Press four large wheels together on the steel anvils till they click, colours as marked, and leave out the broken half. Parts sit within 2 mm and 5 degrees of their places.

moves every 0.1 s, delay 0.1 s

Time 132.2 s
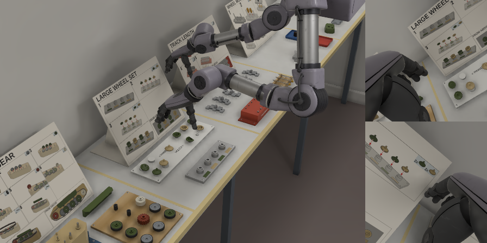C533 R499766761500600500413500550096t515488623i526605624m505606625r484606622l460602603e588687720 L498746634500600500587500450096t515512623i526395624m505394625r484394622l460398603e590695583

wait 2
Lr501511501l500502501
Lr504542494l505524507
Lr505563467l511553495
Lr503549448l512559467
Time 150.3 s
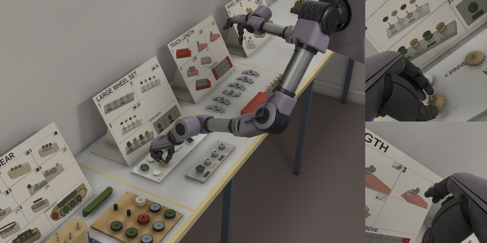C533 R563759844482594529445466576096t515488623i526605624m505606625r484606622l460602603e638717752 L483808664497600502586504449016t515469624i522437625m505438625r489460566l473462560e572731614

hold
hold
hold
L498500501497500496500
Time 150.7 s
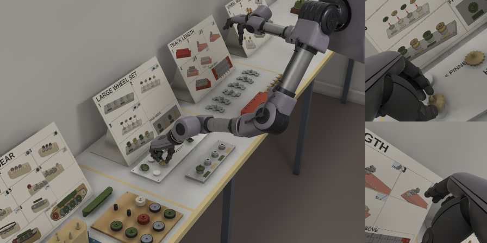C533 R563759844482594529445466576096t515488623i526605624m505606625r484606622l460602603e638717752 L483808664497600502586504449016t515469625i522438625m505438625r489460566l473462560e572731614

L496500502494500492500
L495499504492500489500
L496500503492501489500
L498500502494501491500
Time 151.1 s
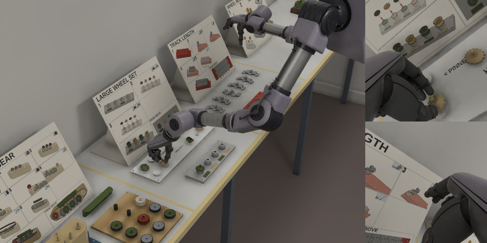C533 R563759844482594529445466576096t515488623i526605624m505606625r484606622l460602603e638717752 L482808665508599493585489449016t515469625i522438625m505438625r489460566l473462560e568731619

L499499502496500494500
hold
L500500500499500499500
hold
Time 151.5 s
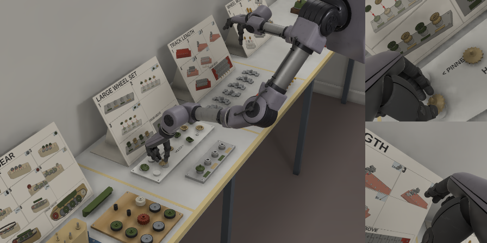C533 R563759844482594529445466576096t515488623i526605624m505606625r484606622l460602603e638717752 L482808665515598488584481449016t515469625i522438625m505438625r489460566l473462560e564730624

hold
Lt500497500i500502500m500501500
Lt500494500i500505500m500504500
Li500505500
Lt500495500i499506500m500505500
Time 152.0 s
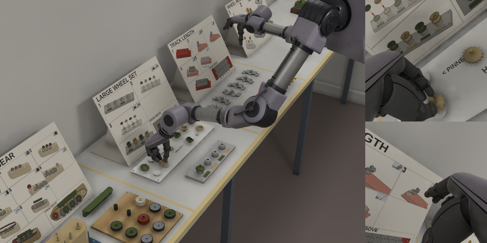C533 R563759844482594529445466576096t515488623i526605624m505606625r484606622l460602603e638717752 L482808665516598488584481449011t515466625i522440626m505439625r489460566l473462560e564730624

Lt500495500i499506500m500505500
Lt500495500i499506500m500505500
Lt500500499i500501499m500505500
Lt500496499i500504499m500500499
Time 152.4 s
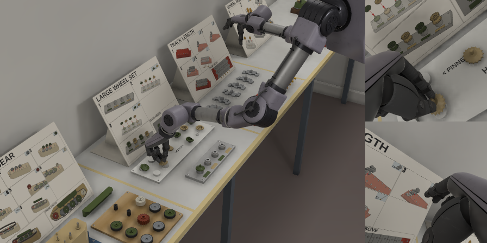C533 R563759844482594529445466576096t515488623i526605624m505606625r484606622l460602603e638717752 L482808665515598488584481449001t515462625i521445627m505446625r489460566l473462560e564730624

Lt501491497i499506498m500501499r500500499l500500499
Lt501487497i499508498m500502499r500500497l500500497
L500500500t502489497i499508497m500502499
L500495500500500501500i499509497r500500497l500500497
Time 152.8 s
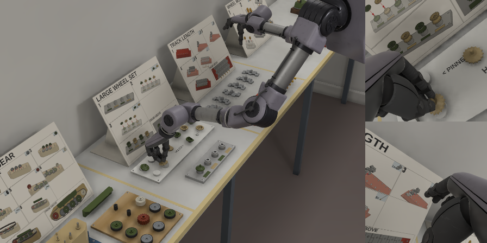C533 R563759844482594529445466576096t515488623i526605624m505606625r484606622l460602603e638717752 L482808665515598488584481449000t514460625i521444627m505448624r489460565l473462558e564730624

L501489500t502491497r500500497l500500498
L506481499502499502500l500500498
L513477500503498504500r500500497l500500498
L530482500503498504500
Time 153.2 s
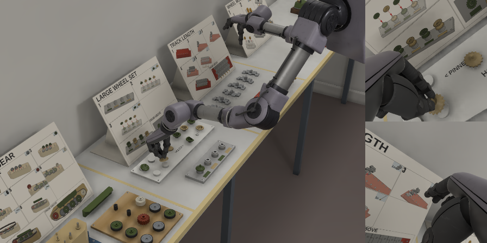C533 R563759845482594529445466576096t515488623i526605624m505606625r484606622l460602603e638717752 L483802665513599490585484450000t514459625i521444627m505448624r489460561l473462555e565729619

L545491502503498504500t503492497r500499497l500499498
L553498502503498503500
L554500502503499503500
L549500501503499503500r500499499l500499498
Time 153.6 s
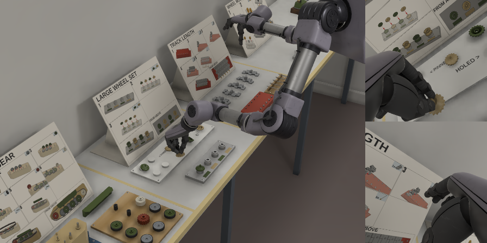C533 R563759844482594529445466576096t515488623i526605624m505606625r484606622l460602603e638717752 L499798666508599493587490452000t514460624i521444627m505448624r488459558l473462553e576728605

L546501501503498504500
L540502501503498504500
L535503501503498503500r500499499l500499499
L525506501503499503500
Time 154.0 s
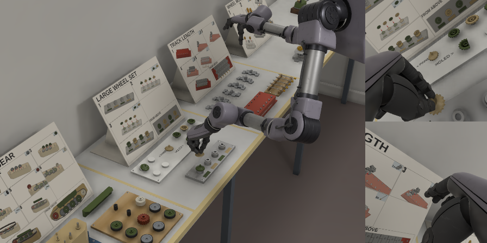C533 R563759844482594529445466576096t515488623i526605624m505606625r484606622l460602603e638717752 L519799666501600498589498454000t514460624i521444627m505448624r488458557l472461551e593729598

L517510501503499504500
L510511500502499503500
L504508500
L500504500
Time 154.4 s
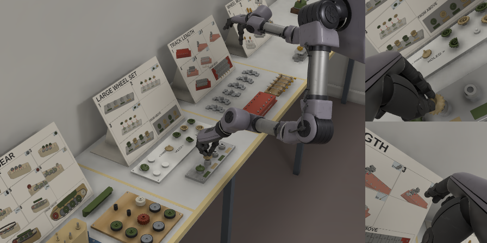C533 R563759844482594529445466576096t515488623i526605624m505606625r484606622l460602603e638717752 L526802666497600501589503455000t514460624i521444627m505448624r488457556l472460550e603730599

hold
hold
L501501500503497503500
L501502499505494505500
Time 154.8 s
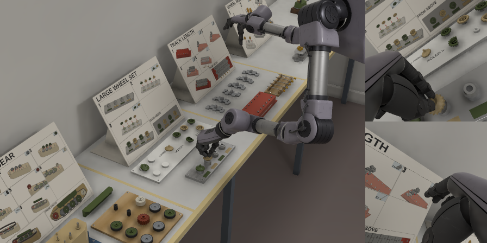C533 R563759844482594529445466576096t515488623i526605624m505606625r484606622l460602603e638717752 L526803666497600501589503455000t514460624i521444627m505448624r488457556l472460550e604731600

L503504498505493505500
L502504498504494504500t503491498i499510496
L501505499503496503500
L501506500502497502500
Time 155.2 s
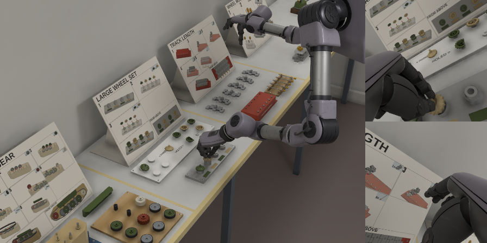C533 R563759844482594529445466576096t515488623i526605624m505606625r484606622l460602603e638717752 L526804666490599507592512463000t514460625i521445627m505448623r488457556l472460550e608731600

L500505501
L500504500
hold
hold
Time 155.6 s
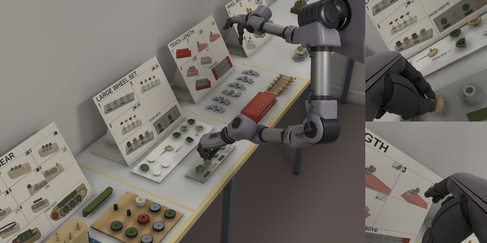C533 R563759844482594529445466576096t515488623i526605624m505606625r484606622l460602603e638717752 L526806666488599509593514466000t514460625i521445626m505449623r488457556l472460550e609732601

L500501500t503493498i499507498
Lt501498499i500502499
Lt500501500i500500499
Li500500499m500499500
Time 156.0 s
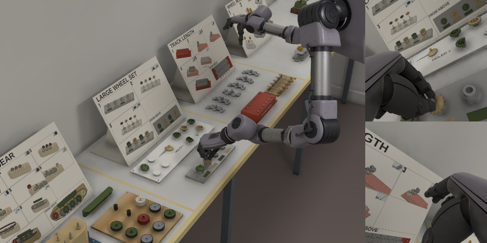C533 R563759844482594529445466576096t515488623i526605624m505606625r484606622l460602603e638717752 L526806666488599509593514466000t515461625i521444626m505449623r488457556l472460550e609732601

Lt500501500i500499500m500498500
Lt500502500
Lt500504500i500497500m500496500
Lt500508500i501495500m500493501r500501503l500501503
Lt501512499i501493499m500489501r500502506l501502505
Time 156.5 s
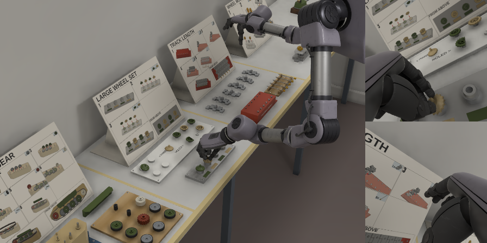C533 R563759844482594529445466576096t515488623i526605624m505606625r484606622l460602603e638717752 L526806666488599509593514466006t514464625i521441626m505445623r488457556l472460550e609732601

Lt501511499i501492499m500487501r500503507l501503506
Lt500509500i501491500m500487501r500501506l500501505
Lt500508500i501490500m500488501r500500504l500500504
Lt500506500i501492500
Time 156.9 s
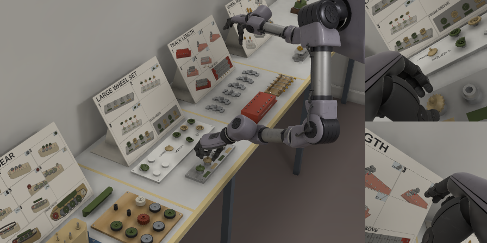C533 R563759844482594529445466576096t515488623i526605624m505606625r484606622l460602603e638717752 L526806666488599509593514466031t515477624i522431626m505429625r489460564l473462557e609732601

Lm500497500
Lr500500501
Lm500501500
L500499500
L500495500
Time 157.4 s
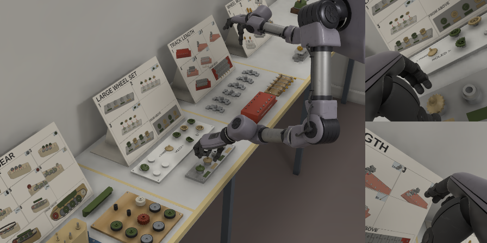C533 R563759844482594529445466576096t515488623i526605624m505606625r484606622l460602603e638717752 L526806666488599509593514466042t515481624i523424625m505425625r489460566l473462559e609732601

L499489499
L491484498501499501500
L480482496501497501500
L466487494502494501500
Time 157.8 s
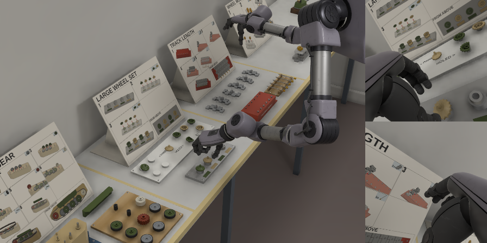C533 R563759844482594529445466576096t515488623i526605624m505606625r484606622l460602603e638717752 L524801666487599509593515467042t515481624i523424625m505425625r489460566l473462559e607730599

L454494491503491502500
L449499489503490503500
L448499489503489503500
L448500490503489503500
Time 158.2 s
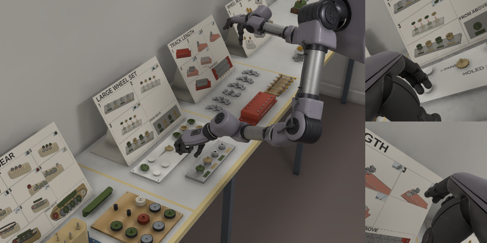C533 R563759844482594529445466576096t515488623i526605624m505606625r484606622l460602603e638717752 L505799662484598512596518480042t515481624i523424625m505425625r489460566l473462559e594729598

L449500490503489503500
L452500490502490503500
L458500492502490503500
L463500493503489503500
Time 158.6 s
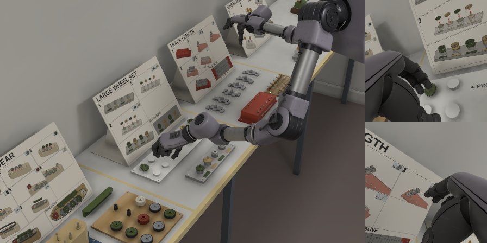C533 R563759844482594529445466576096t515488623i526605624m505606625r484606622l460602603e638717752 L484799658479597513597522495042t515481624i523424625m505425625r489460566l473462559e582730605

L469501494503489503500
L476503495503490503500
L481505496503490502500
L490506498502492502500
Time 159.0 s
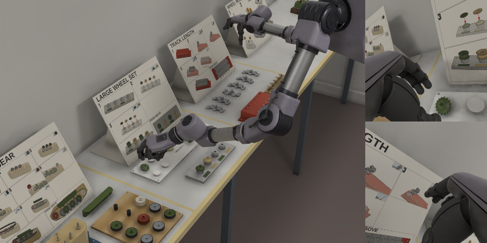C533 R563759844482594529445466576096t515488623i526605624m505606625r484606622l460602603e638717752 L471799656473595514596526511042t515481624i523424625m505425625r489460566l473462559e574731613

L495506500501495502500
L499504500
hold
hold
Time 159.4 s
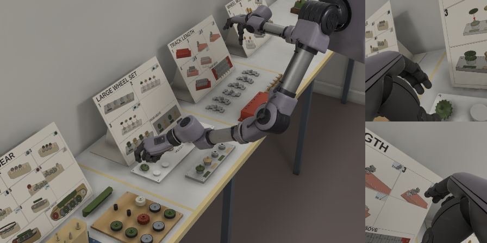C533 R563759844482594529445466576096t515488623i526605624m505606625r484606622l460602603e638717752 L469801655470595514595527517042t515481624i523424625m505425625r489460566l473462559e573733617

hold
L500502500t500499500i500502500m500502500
L500503500t500495500i500505500m500505500
L499505501t500492500i499508500m500508500
L499506501t500490500i499510500m500510500
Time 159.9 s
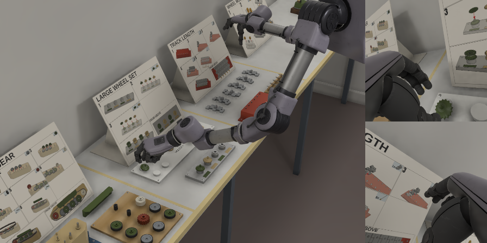C533 R563759844482594529445466576096t515488623i526605624m505606625r484606622l460602603e638717752 L469802655470595514595527517040t515481624i523425625m505426625r489460566l473462559e573733618

L498508502t500494500i500505500m500505500
L497509502i500505500m500505500
L497510502i500501500m500501500
L497509501t500497499i500503499m500503499r500500499
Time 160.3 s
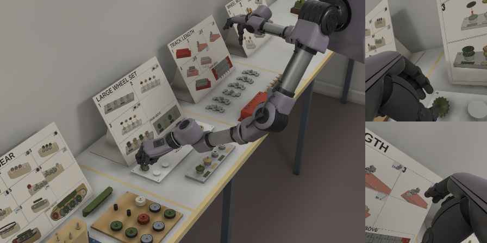C533 R563759844482594529445466576096t515488623i526605624m505606625r484606622l460602603e638717752 L468805656470595514595527517021t515471624i522435625m505436625r489460566l473462559e572733621

L498507501t500500501i500502500m500501500r500501500
L499505501t500501500i500499500r500500501
L500503501t500496500i500502500m500502500r500500499
Lt500498500i500501500m500499500r500499500
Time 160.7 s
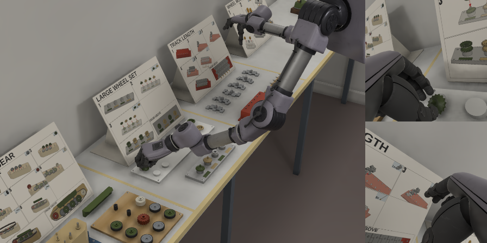C533 R563759844482594529445466576096t515488623i526605624m505606625r484606622l460602603e638717752 L467808656470595514595527517018t515471625i522437625m505438625r489460566l473462559e571734624

Li500501500m500499500
Lm500499500r500500501
Lt500498500i500501500m500502500
Lt500495500i500504500m500505500
Lt500495500
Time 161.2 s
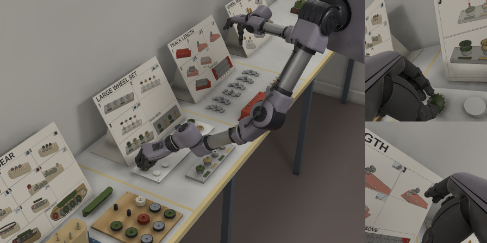C533 R563759844482594529445466576096t515488623i526605624m505606625r484606622l460602603e638717752 L467809657470595514595527517014t515467624i522439625m505439625r489460566l473462559e571734624

Lt500495500i500505500m500505500
Lt500495500i500505500m500505500
Lt500495500i500505500m500505500
Lt500499500i500501500m500505500
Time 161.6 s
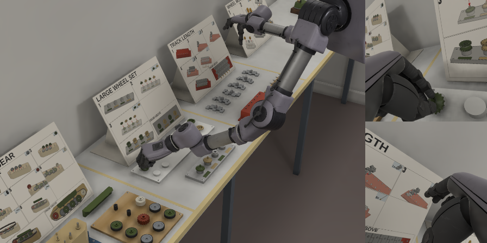C533 R563759844482594529445466576096t515488623i526605624m505606625r484606622l460602603e638717752 L467808657470595514595527517002t515462625i521444626m505445625r489460566l473462559e571734624

Lt501495498i500503499m500501499r500500499
Lt501491496i500505498m500501498r500500497l500500498
Lm500501498
L500499500t501492497i499507497m500502499r500500497l500500497
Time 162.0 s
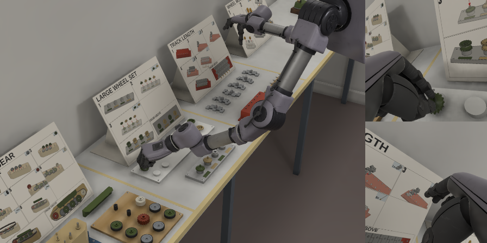C533 R563759844482594529445466576096t515488623i526605624m505606625r484606622l460602603e638717752 L467809656470595514595527517000t515460624i521444626m505448624r489460564l473462558e571734624

L500494500t502493498r500500497
L500488500r500500497l500500498
L506479502r500500497l500500498
L515475505t502493498i500505498r500499497l500500498
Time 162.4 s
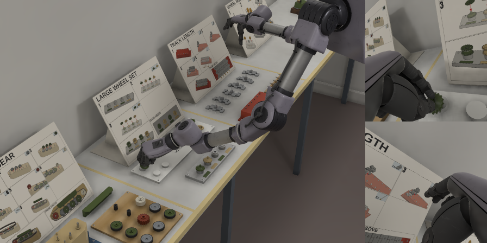C533 R563759844482594529445466576096t515488623i526605624m505606625r484606622l460602603e638717752 L467805657470595514595527517000t514460624i521445625m505450624r489460561l473462555e571734623

L530482510499502499500t502494499i500505499m500499501l500499498
L543492516498505498500r500499498
L550498519497510497500t502493498i499507498m500501500r500499498l500499498
L552500519496515496500
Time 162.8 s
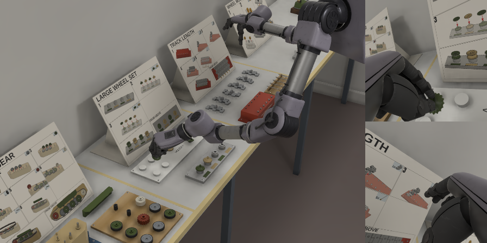C533 R563759844482594529445466576096t515488623i526605624m505606625r484606622l460602603e638717752 L481798661473595513596526512000t515460624i521444626m505449624r488458558l473461553e579733613

L552500519495517495500t502492497i499508497m500502499r500499499l500499499
L550500519494517495500l500499499
L550500519494517495500
L551501519495518494500
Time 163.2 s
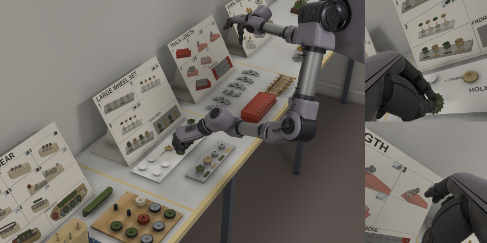C533 R563759844482594529445466576096t515488623i526605624m505606625r484606622l460602603e638717752 L503798669481598510597520488000t514460624i521444626m505450624r488457556l472460551e592734608

L549501518495518494500
L544500517495518495500
L537501515495517495500
L532503513495516495500
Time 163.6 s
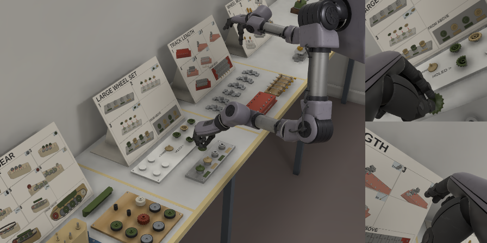C533 R563759844482594529445466576096t515488623i526605624m505606625r484606622l460602603e638717752 L523798676491599506592511462000t514460624i521444626m505450624r488457556l472460551e605735607

L524507510496513496500
L516510507497509497500
L508510504t502493499
L503508502500501499500t502496499i499506498m500499500r500500501l500500501
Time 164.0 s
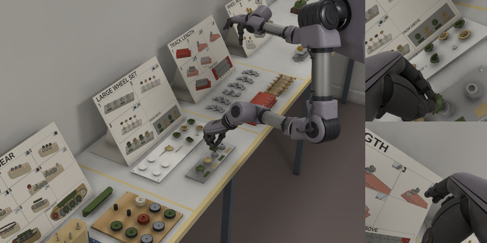C533 R563759844482594529445466576096t515488623i526605624m505606625r484606622l460602603e638717752 L533801679496600501585504447000t514460624i521444626m505450624r488457556l472460551e612736610

L501505500r500501502l500501502
Lr500501503
Li500505499l500501502
hold
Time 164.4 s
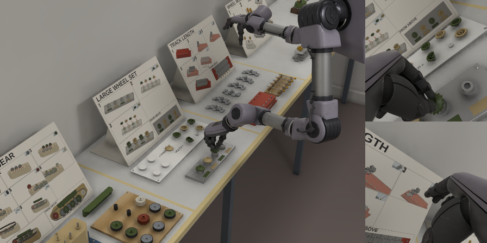C533 R563759844482594529445466576096t515488623i526605624m505606625r484606622l460602603e638717752 L533803679497600502585504447000t515461625i521445626m505449624r488458559l473461553e613737611

L500500500500499500500
L501502500499493502500
L502504501499488503500
L503506502499490502500
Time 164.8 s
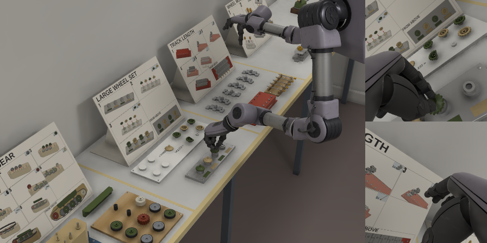C533 R563759844482594529445466576096t515488623i526605624m505606625r484606622l460602603e638717752 L533804679495600501588505453000t515461625i521445626m505449624r488458559l473461554e614737612

L501506501499495502500
L499505500
L500504500
hold
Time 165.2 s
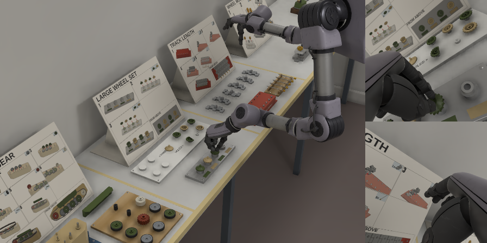C533 R563759844482594529445466576096t515488623i526605624m505606625r484606622l460602603e638717752 L534806679493600499591506459000t515461625i521445626m505449624r488458559l473461554e617739616

L500501500
hold
hold
Lt501496499i500504498r500500501l500500501
Lt500499500i500501500l500500501
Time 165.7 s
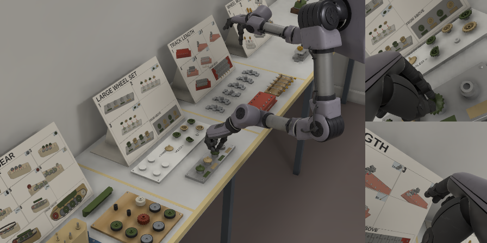C533 R563759844482594529445466576096t515488623i526605624m505606625r484606622l460602603e638717752 L534806679493600499591507459000t515461625i521445626m505449624r488458559l473461554e617739616

Lt500501500i500499500r500500499l500500499
Lm500499500r500500499l500500499
Lt500501500i500499500m500498500
Li500498500m500498500
Lt500503500i500496500m500496500
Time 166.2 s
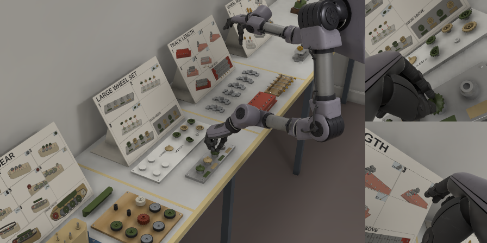C533 R563759844482594529445466576096t515488623i526605624m505606625r484606622l460602603e638717752 L534806679493600499591507459002t514463625i521444626m505448624r488458559l473461554e617739616

Lt501507500i501493500m500493501r500501502l500500502
Lt501511499i501492499m500489501r500501504l500501504
Lt500510499i501491499m500488501r500501505l500501504
Lt500510500i501491500m500488501r500501504l500501503
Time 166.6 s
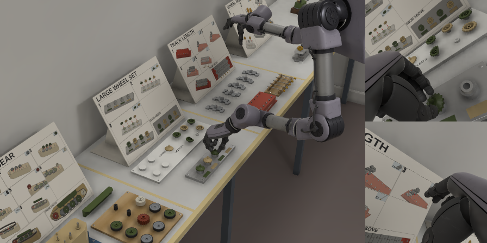C533 R563759844482594529445466576096t515488623i526605624m505606625r484606622l460602603e638717752 L534806679493600499591506459015t515469625i522437626m505440625r489459561l473462556e617739616

Lt500510500i501490500m500489500l500500502
Lt500506500r500500502
Lt500503500m500496500
Li500499500
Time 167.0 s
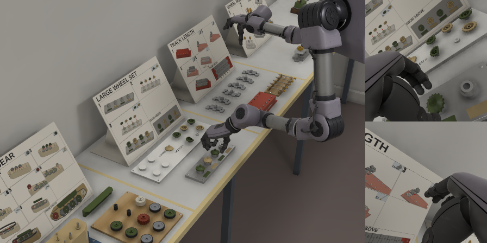C533 R563759844482594529445466576096t515488623i526605624m505606625r484606622l460602603e638717752 L534806679493600499591507459040t515481624i523425625m505426625r489460566l473462559e617739616

hold
L500499500
L500495500
L499489500500501499500
L490484502500502499500
L479481505501502499500
